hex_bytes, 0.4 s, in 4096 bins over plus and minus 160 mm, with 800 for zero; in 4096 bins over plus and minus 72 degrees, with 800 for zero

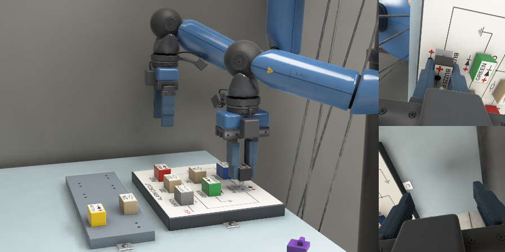R -64 278 1349, -4 100 -1, -22 0 97, 94. L 103 337 1095, 0 100 0, -95 0 -31, 25. Camera 1197, 0 22 98, 100 0 0

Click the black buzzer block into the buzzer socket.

7FF8008008008008000007F8806896800800800FFF
